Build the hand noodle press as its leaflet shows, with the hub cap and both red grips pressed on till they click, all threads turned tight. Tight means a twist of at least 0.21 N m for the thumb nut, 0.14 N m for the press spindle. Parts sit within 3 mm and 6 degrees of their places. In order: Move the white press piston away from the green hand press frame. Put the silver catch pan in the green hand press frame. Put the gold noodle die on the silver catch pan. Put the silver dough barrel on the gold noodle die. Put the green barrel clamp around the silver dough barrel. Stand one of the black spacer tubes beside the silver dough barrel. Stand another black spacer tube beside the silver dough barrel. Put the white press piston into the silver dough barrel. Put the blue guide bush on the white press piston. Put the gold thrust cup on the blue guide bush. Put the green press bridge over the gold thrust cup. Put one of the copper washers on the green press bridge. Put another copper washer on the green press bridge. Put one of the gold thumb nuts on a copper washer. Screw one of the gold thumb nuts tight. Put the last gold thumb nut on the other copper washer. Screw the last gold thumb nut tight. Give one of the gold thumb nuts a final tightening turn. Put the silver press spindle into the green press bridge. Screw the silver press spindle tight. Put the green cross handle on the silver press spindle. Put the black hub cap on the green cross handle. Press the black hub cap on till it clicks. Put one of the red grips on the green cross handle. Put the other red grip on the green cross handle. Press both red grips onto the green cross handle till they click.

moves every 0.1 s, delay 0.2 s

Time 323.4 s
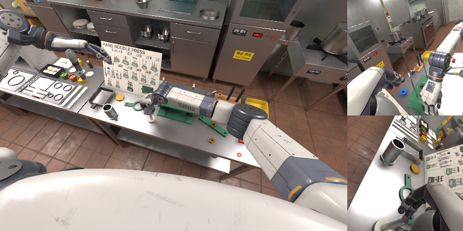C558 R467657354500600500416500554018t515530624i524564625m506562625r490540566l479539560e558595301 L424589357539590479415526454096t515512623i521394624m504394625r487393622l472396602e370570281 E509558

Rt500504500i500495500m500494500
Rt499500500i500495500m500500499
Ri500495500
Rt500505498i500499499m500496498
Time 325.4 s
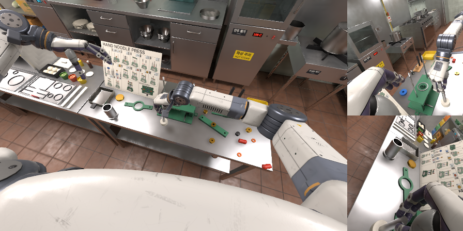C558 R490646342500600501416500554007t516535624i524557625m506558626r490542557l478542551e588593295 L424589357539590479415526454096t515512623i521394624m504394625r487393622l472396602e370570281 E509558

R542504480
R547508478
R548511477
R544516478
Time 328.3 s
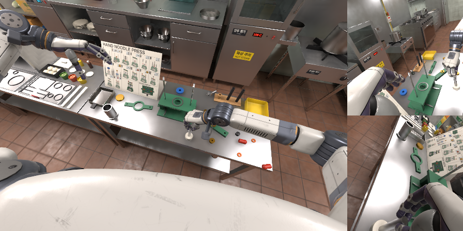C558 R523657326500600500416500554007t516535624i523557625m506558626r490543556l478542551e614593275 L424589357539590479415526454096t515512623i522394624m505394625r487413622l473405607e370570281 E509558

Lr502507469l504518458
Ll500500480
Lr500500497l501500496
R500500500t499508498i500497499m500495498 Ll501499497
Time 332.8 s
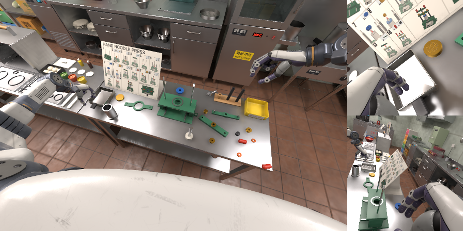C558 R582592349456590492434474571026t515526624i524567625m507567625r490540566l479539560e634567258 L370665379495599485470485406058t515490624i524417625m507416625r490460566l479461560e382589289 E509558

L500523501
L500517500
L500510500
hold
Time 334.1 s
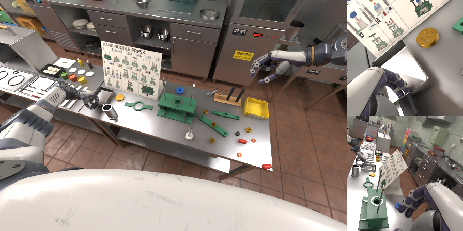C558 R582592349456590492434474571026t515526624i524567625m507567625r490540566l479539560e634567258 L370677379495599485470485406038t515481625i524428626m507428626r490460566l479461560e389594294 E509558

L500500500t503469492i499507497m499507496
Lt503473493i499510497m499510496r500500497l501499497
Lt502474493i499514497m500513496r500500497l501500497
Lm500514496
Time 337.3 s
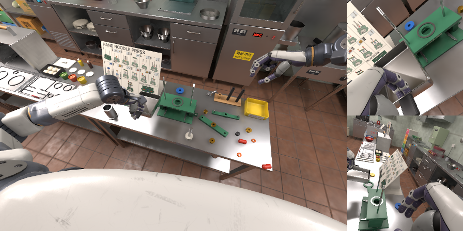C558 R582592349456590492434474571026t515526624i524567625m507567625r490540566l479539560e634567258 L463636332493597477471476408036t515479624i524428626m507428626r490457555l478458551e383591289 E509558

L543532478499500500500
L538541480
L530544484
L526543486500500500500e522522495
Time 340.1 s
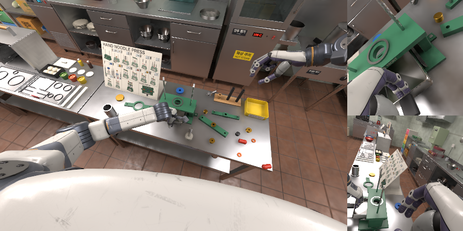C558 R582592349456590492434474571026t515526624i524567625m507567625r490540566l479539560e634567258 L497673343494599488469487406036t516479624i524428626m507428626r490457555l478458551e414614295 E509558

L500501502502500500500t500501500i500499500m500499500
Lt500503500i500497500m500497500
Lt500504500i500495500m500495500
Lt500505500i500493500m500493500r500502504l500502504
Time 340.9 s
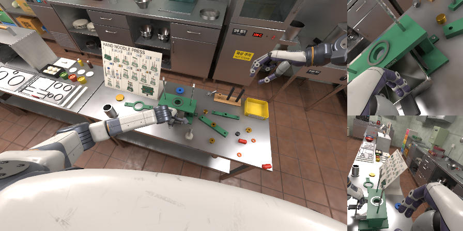C558 R582592349456590492434474571026t515526624i524567625m507567625r490540566l479539560e634567258 L497674344495599491469490405050t516486624i524421626m507421626r490459560l478460554e414614295 E509558

L501499501505500498500r500500502l500500502
L501499502509500496500r500500502
L501498503513499495500r500500502
L501498503517499494500r500500502l501500501
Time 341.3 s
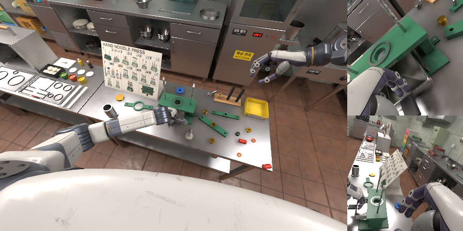C558 R582592349456590492434474571026t515526624i524567625m507567625r490540566l479539560e634567258 L498674345498600497469496405050t515486624i524421626m506421625r490459564l478460558e413615294 E509558

L502497504519500493500t500499500
L502497503520500493500l500501501
L501496504520500493500l500501501
L501496504520500493500e496509480
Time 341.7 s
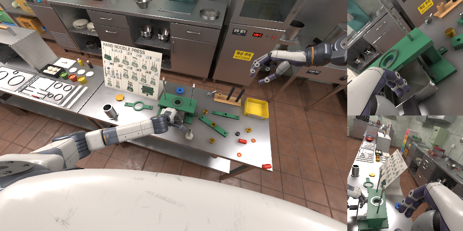C558 R582592349456590492434474571026t515526624i524567625m507567625r490540566l479539560e634567258 L499673347506598520470521407050t515486624i524421626m506421625r490459566l479460559e410618287 E509558

L501496504519500494500e498508482
L502498504517500495500
L502498504515500495500
L501499504511500496500
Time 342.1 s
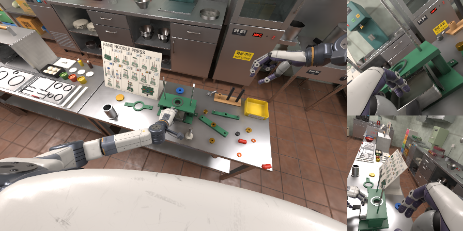C558 R582592349456590492434474571026t515526624i524567625m507567625r490540566l479539560e634567258 L499671350514589543473545415050t515486624i524421626m506421625r490459566l479461560e409622279 E509558

L501499502508500497500
Lt500498500
L500500502502500500500t500497500
Lt500496500
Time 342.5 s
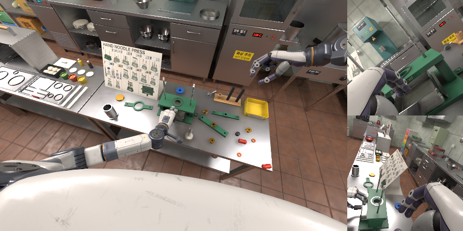C558 R582592349456590492434474571026t515526624i524567625m507567625r490540566l479539560e634567258 L500670351517583553475555421052t515488624i524421626m506421625r490459566l479461560e410623276 E509558

hold
Lt501495500
hold
Lt502494500
L501500502
Lt502494500
L500497501t502493500
L499492498
L493484498499499500500
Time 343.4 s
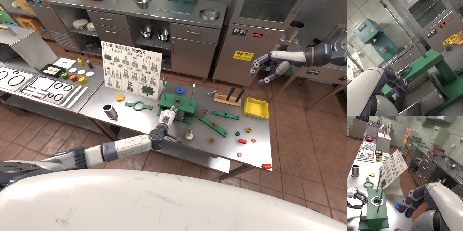C558 R582592349456590492434474571026t515526624i524567625m507567625r490540566l479539560e634567258 L500670351517583553474555421051t514487624i524421626m506421625r490459566l479461560e410623276 E509558

L483476500498497500500t502495500
L470472508495495500500t501500500i500498500m500498500e474482508
L460474518493494500500t499505500e470476512
L453477527491493500500t499507500i500497500m500497500e470471515
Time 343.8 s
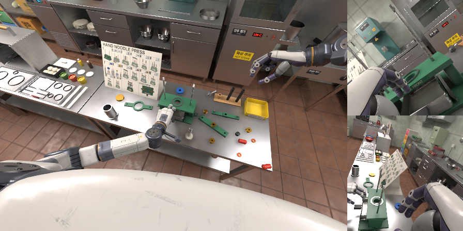C558 R582592349456590492434474571026t515526624i524567625m507567625r490540566l479539560e634567258 L494663351516585551477553419046t516481624i524421626m506420625r490459566l479461560e404620276 E509558

L450482530490492501500t499506500e472470513
L449485530490492501500t499505500i500497500m500497500e474470512
L448489531490492501500e476471511
L448493531490491500500t500504500i500496500m500496500e479473509
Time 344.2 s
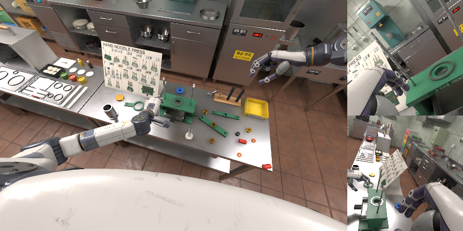C558 R582592349456590492434474571026t515526624i524567625m507567625r490540566l479539560e634567258 L476656361510590542485543411056t515488624i524417626m506417625r490459566l479461560e393609281 E509558

L448496531490491500500e482474509
L447498531490491501500t500504500i500496500m500496500
L447499532490492501500t500503500
L447500532490492501500t500504500i500497500m500497500
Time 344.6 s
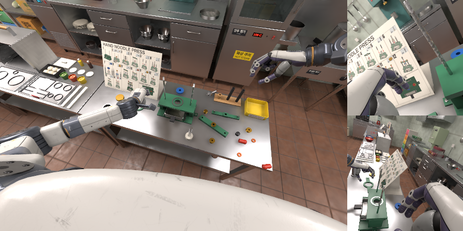C558 R582592349456590492434474571026t515526624i524567625m507567625r490540566l479539560e634567258 L459654371507594532494533406063t515492624i524414626m506414625r490459566l479461560e387601284 E509558

L447501532490491500500
L448502531490491500500t500503500i500497500m500497500
L447505531490491501500e500485513
L447508531491492501500e504488516
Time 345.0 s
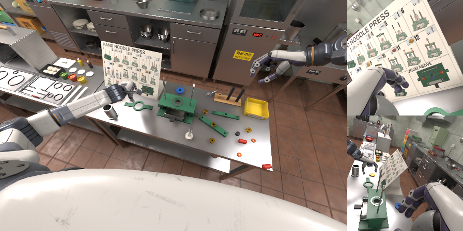C558 R582592349456590492434474571026t515526624i524567625m507567625r490540566l479539560e634567258 L436654384503598518506518402071t515496624i524410626m506410625r490459566l479461560e384592288 E509558

L448511531491492501500t500501500
L452514529491492500500
L455516526491492501500
L467517520494495501500
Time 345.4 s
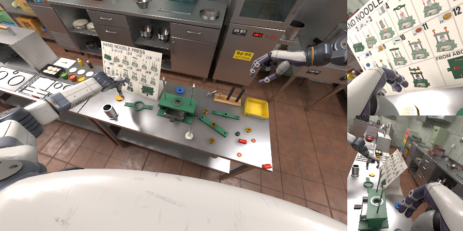C558 R582592349456590492434474571026t515526624i524567625m507567625r490540566l479539560e634567258 L416658395501600506516506402074t515497625i524409626m506409625r490459566l479461560e387589295 E509558

L480516512497497501500
L493513504
hold
L500503499
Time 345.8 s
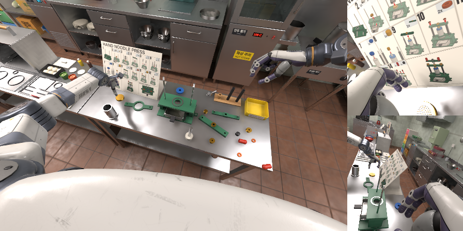C558 R582592349456590492434474571026t515526624i524567625m507567625r490540566l479539560e634567258 L407664400500600500521500402074t515498625i524409626m506409625r490459566l479461560e392590299 E509558

hold
hold
L500504500
L500509500
L500519499
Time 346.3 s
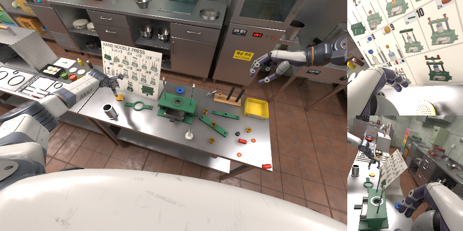C558 R582592349456590492434474571026t515526624i524567625m507567625r490540566l479539560e634567258 L407665400500600500521500402074t515498625i524409626m506409625r490459566l479461560e392591300 E509558

L500525499
L499528499
L499526499
L499520499500499500500
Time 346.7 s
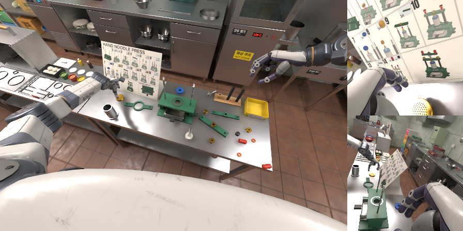C558 R582592349456590492434474571026t515526624i524567625m507567625r490540566l479539560e634567258 L407672400500600500521500402074t515498625i524409626m506409625r490459566l479461560e396595300 E509558

L500515500
hold
hold
L500500500
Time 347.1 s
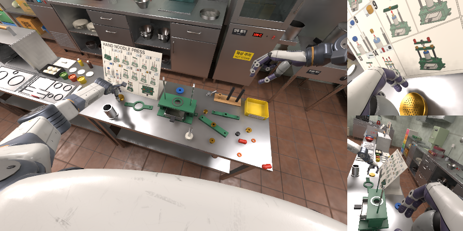C558 R582592349456590492434474571026t515526624i524567625m507567625r490540566l479539560e634567258 L407679400500600500522500402074t515498625i524409626m506409625r490459566l479461560e400597301 E509558

hold
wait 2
L500502500
L500503500
L500504500
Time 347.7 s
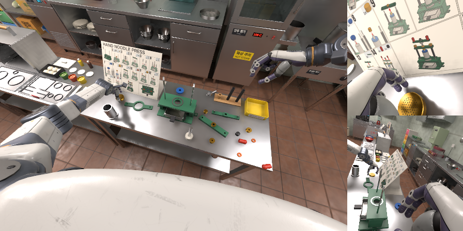C558 R582592349456590492434474571026t515526624i524567625m507567625r490540566l479539560e634567258 L407680400500600500522500402074t515498625i524409626m506409625r490459566l479461560e399597301 E509558

L500505500
L500506500
L500506500
L500505500
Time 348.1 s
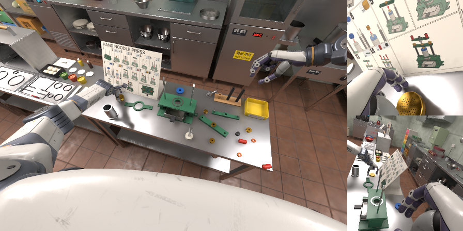C558 R582592349456590492434474571026t515526624i524567625m507567625r490540566l479539560e634567258 L407682400500600500522500402074t515498625i524409626m506409625r490459566l479461560e401598302 E509558

L500504500
L500500500
hold
Lm501500501
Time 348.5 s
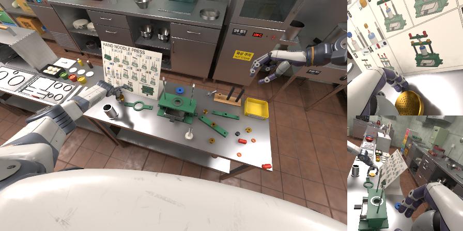C558 R582592349456590492434474571026t515526624i524567625m507567625r490540566l479539560e634567258 L407682400500600500522500403074t515498625i524409626m506409625r490459566l479461560e401599302 E509558

hold
hold
hold
L501499499i500499500
L501498499t500495500i499502500m500503500l500500499
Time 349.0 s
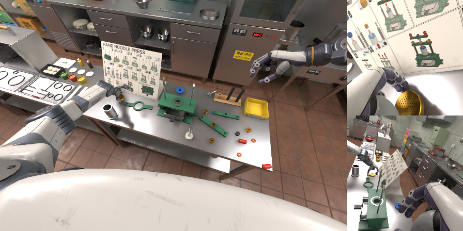C558 R582592349456590492434474571026t515526624i524567625m507567625r490540566l479539560e634567258 L407682400500600500522500403074t515498625i524409626m507409626r490459566l479461560e401599302 E509558

L500498499t501488500i499505500m499506499r500500497l500500498
Lt501481500i499509500m499509499l501500497
Lt500498500i500503500m500504500r500500501l500500501
Lt499498500i501511500m500512501l500500502
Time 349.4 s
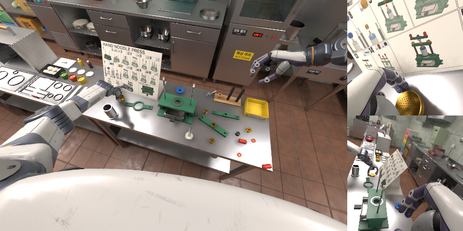C558 R582592349456590492434474571026t515526624i524567625m507567625r490540566l479539560e634567258 L407682399500600500522500402057t516487625i523414626m506415625r490459564l479461558e401598301 E509558

Lt499505500i501511500m500500501
Li500511500m500499500
Lt500497499i499500499m500502499
Lt501486498i499501499m500509498r500500498l501500498
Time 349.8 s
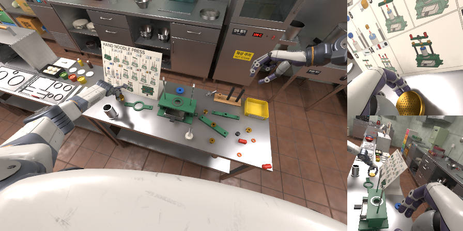C558 R582592349456590492434474571026t515526624i524567625m507567625r490540566l479539560e634567258 L407682399500600500522500402052t515488625i524423626m506419626r490459566l478461560e401598301 E509558

Lt502478497i499505499m500512498r500500497
Lt502479497i499509499m500510498l501500497
Lt501479497i499511499m500511498r500500497l501500497
L500499500m500512498r500500497
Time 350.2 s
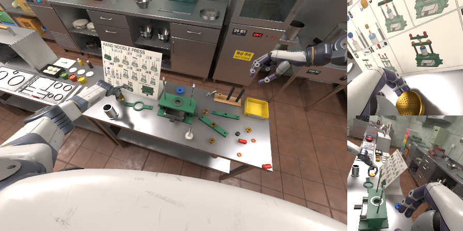C558 R582592349456590492434474571026t515526624i524567625m507567625r490540566l479539560e634567258 L407682399500600500522500402048t515485624i524422625m506422625r490459564l479461558e401598301 E509558

L500493500r500500497l500500498
L501485499r500500497l500500498
L504471494500501500500
L508460486500502500500m500511497r500499497l500499498
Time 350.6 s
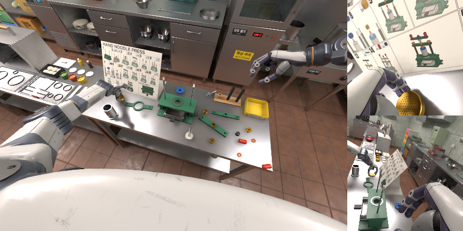C558 R582592349456590492434474571026t515526624i524567625m507567625r490540566l479539560e634567258 L407680399500600500522500402048t515486624i524423626m506422626r490460560l479461555e399597301 E509558

L513452476500503500500
L518451470500503500500
L520451466500504500500r499499498l500499499
L522452465500504499500
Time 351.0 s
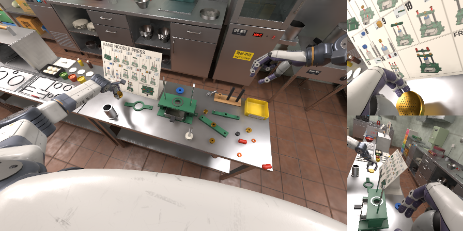C558 R582592349456590492434474571026t515526624i524567625m507567625r490540566l479539560e635567258 L411664392500600500519500402048t515486624i524423626m506422626r491459557l479460553e387591293 E509558

L522452465499505499500e474473482
L524453465499505499500r500499499l500499499e478473485
L528455466499507500500
L534460466499508500500
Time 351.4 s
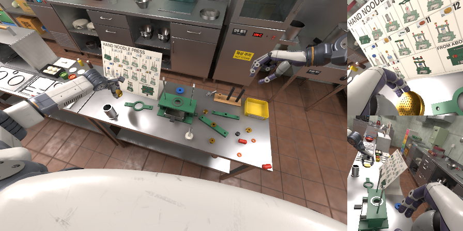C558 R582592349456590492434474571026t515526624i524567625m507567625r490540566l479539560e634567258 L420646379500600501514501401048t515486624i524423626m506422626r490458556l478459551e377582286 E509558

L543466469499511500500
L549473472499513500500
L555482477500516499500
L558489480500517499500
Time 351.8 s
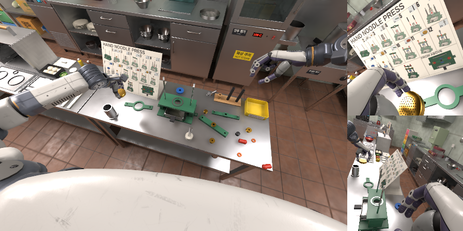C558 R582592349456590492434474571026t515526624i524567625m507567625r490540566l479539560e634567258 L432634368500600500503500400048t515486624i524423626m506422626r490457556l478458551e374578284 E509558

L560495482500518499500
L560498484499518500500e521515522
L560499485499518500500e524515524
L561499485500519500500e527515525
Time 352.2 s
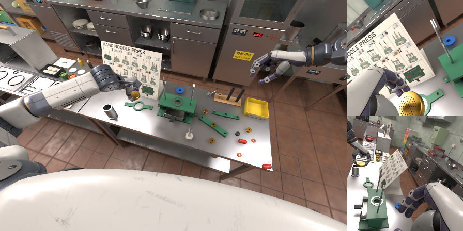C558 R582592349456590492434474571026t515526624i524567625m507567625r490540566l479539560e634567258 L456631359500600500478500402048t515486624i524423626m506422626r490457556l478458551e380583290 E509558

L561499484500519500500e530517524
L560499486500518500500e532516524
L561502489500518499500e536515525
L560506495500519499500
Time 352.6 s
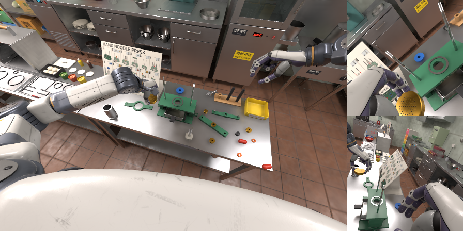C558 R582592349456590492434474571026t515526624i524567625m507567625r490540566l479539560e634567258 L479631354500600500455500411048t515486624i524423626m506422626r490457556l478458551e391589300 E509558

L556514506500519499500
L548522519500517500500
L534531533500513500500
L521534542500510500500
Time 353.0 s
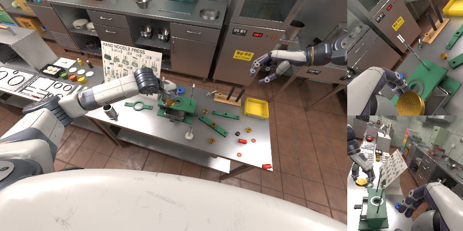C558 R582592349456590492434474571026t515526624i524567625m507567625r490540566l479539560e634567258 L500636355500600499435500424048t515486624i524423626m506422626r490457556l478458551e406594308 E509558

L511535544500507499500
L507533540501506499500
L503528527
L501520513
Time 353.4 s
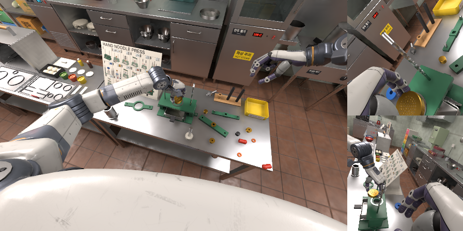C558 R582592349456590492434474571026t515526624i524567625m507567625r490540566l479539560e634567258 L507649370500600499427499432048t515486624i524423626m506422626r490457556l478458551e418596313 E509558

L499511503
hold
L499500500
hold
